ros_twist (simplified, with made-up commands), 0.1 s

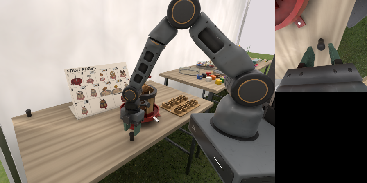R 426 -146 62, -1 0 -100, -78 62 0, 44. Base. Camera 466 446 500, -9 -92 -38, -100 9 3

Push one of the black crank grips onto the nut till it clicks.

twist: {linear: {x: 0.000, y: -0.001, z: -0.069}, angular: {x: 0.08, y: -0.04, z: 0.01}}
gripper: {position: 0.014}
cmd_vel: {linear: {x: 0.000, y: 0.000}, angular: {z: 0.00}}
